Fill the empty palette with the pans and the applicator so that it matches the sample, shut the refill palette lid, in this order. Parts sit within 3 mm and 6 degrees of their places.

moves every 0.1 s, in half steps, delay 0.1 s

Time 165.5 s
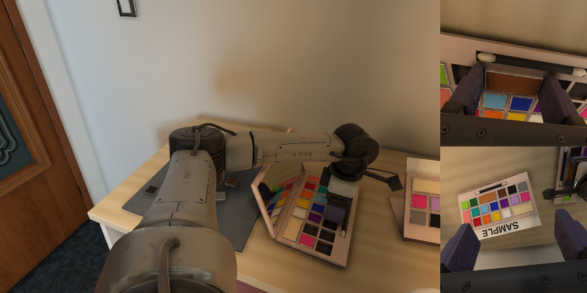C533 R603552339500600500409500542094e655517277 L566623367500600500451500413074e486571352

hold
hold
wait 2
L500488500
L500476500500500500474
L496462502
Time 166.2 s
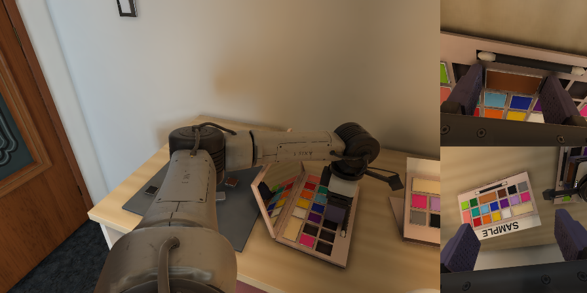C533 R603552339500600500409500542094e655517277 L566621367500600500451500413073e485570352

L492454501500498500500
L482438502
L472424505
L457416509500498500500
L443416511
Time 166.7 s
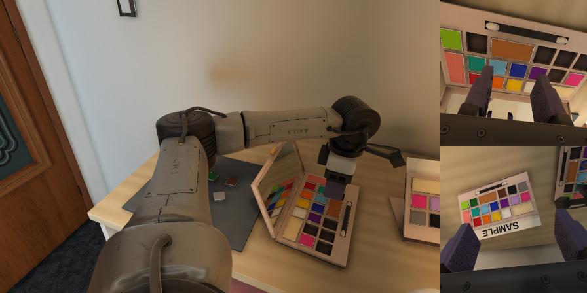C533 R603552339500600500409500542094e655517277 L559603369500600500453500412047e479561353

L429422512500498500500
L417434513
L409448516498498500500
L403458517
L401466517500498502500
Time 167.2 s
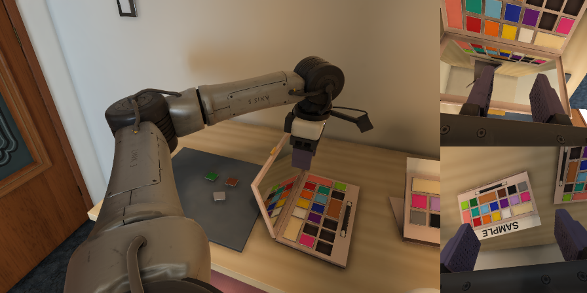C533 R603552339500600500409500542094e655517277 L537586372501600500454500411047e459553350

L397476518500496502500
L397484518
L395490518500498500500
L395496518e420490455
L393500518500498500500
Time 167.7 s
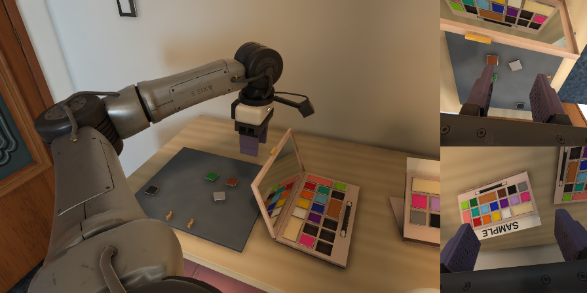C533 R603552339500600500409500542094e655517277 L509582377500600500456500410047e438551340

L395504518
L395510518500498500500
L397516518
L397522518500498502500
L399530518500496502500
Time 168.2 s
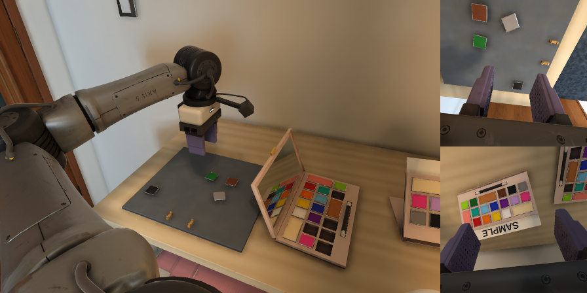C533 R603552339500600500409500542094e655517277 L481585382500600500457500410047e422551327

L403538517
L407552517500498500500
L415562514500498500500
L429574512
L441582511500498500500
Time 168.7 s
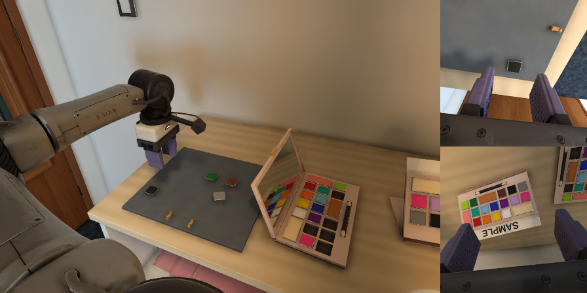C533 R603552339500600500409500542094e655517277 L457600386500600500459500409047e413553317

L457580507
L472570505
L484552504
L494536501500498500500
L498518500
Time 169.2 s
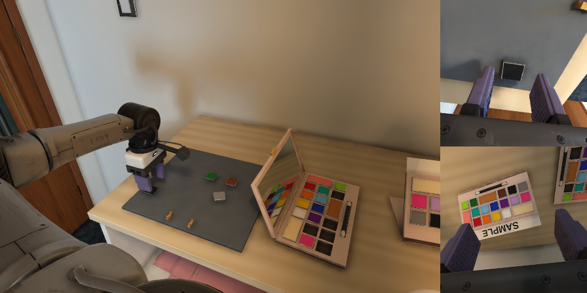C533 R603552339500600500409500542094e655517277 L450617387500600500460500408047e413555316

hold
hold
L498512502
L498524502
L498526500500498502500
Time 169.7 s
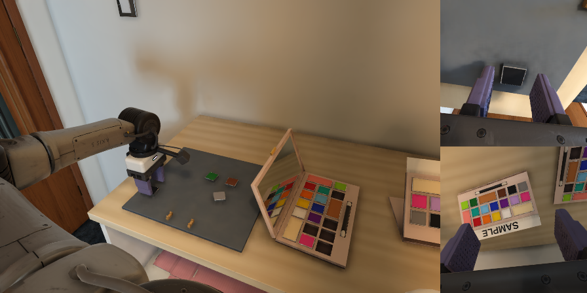C533 R603552339500600500409500542094e655517277 L450621388500600500461500408047e413556317

L500518500502498502460
L500510500502500500460
L500504500500500500460
hold
hold
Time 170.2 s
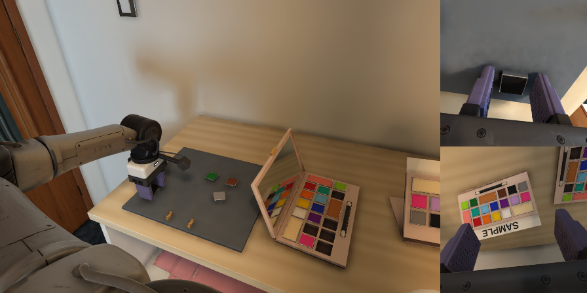C533 R603552339500600500409500542094e655517277 L450623388499600500461500408047e414557317

hold
hold
L500500500500500498460
L500500500500500498467
L500500500500500500500
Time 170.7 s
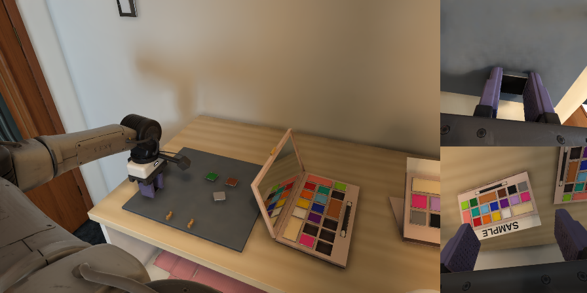C533 R603552339500600500409500542094e655517277 L450623388500600500461500408029e414557317

hold
hold
L500486500
L502470498
L511466487
L525472471500502500500
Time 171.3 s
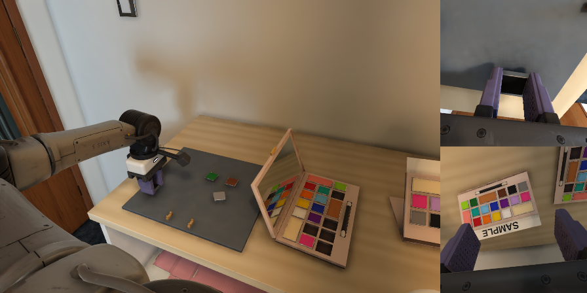C533 R603552339500600500409500542094e655517277 L450618386500600500461500408029e413555316

L541478453
L553482438
L564488424498502500500
L571494417
L575498417500502500500
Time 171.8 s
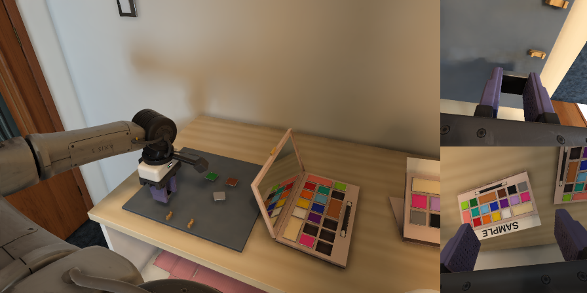C533 R603552339500600500409500542094e655517277 L465614369499600500460500408029e410553311

L577498417500504498500
L580500420
L582502424498502500500e515508526
L586502428498502500500e527508539
L589500433
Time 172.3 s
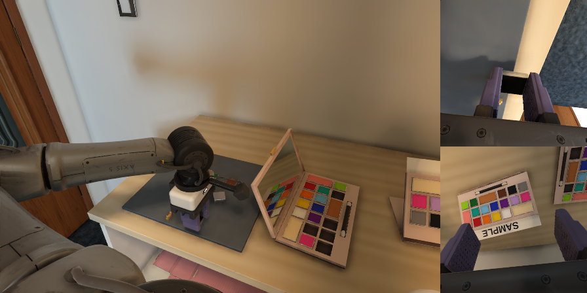C533 R603552339500600500409500542094e655517277 L487614348500600500458500409029e413555316

L591500437500502500500
L594500439500504500500
L598500445
L601500450
L604500462500504498500e605528573
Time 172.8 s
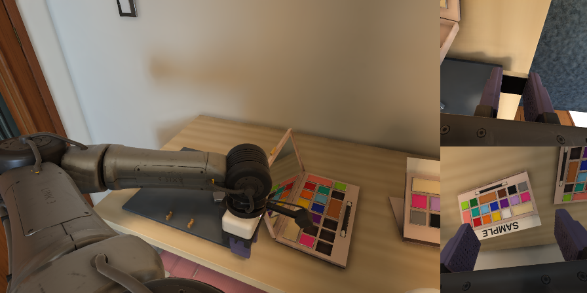C533 R603552339500600500409500542094e655517277 L512614333499600501456500410029e431563334

L608500478
L607500502500502500500
L603500524500502500500
L596502547
L586506563500504500500
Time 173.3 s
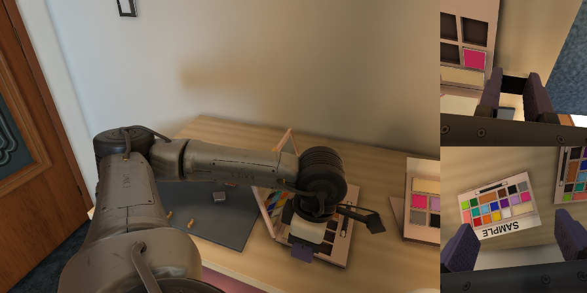C533 R603552339500600500409500542094e655517277 L543614337500600500453500411029e460568348

L572510564
L556516554
L539518538
L523518524500502498500
L510514513
